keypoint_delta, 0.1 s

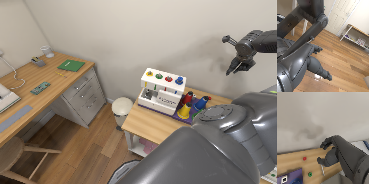R 535 397 496, 0 100 0, 88 0 47, 38, tips 15 20 124, 24 73 126, 6 73 125, -10 40 66, -22 39 60. L -220 879 -343, 12 47 -88, -99 3 -12, 96, tips 15 12 123, 21 -106 124, 4 -106 125, -13 -107 122, -28 -104 102. Base. Head -37 49. Camera 1419, 1 76 65, 100 -1 0

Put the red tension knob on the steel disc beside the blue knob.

R500556500499500500499500500t500500500i500500500m499500501r500500500l500500500 L500500500
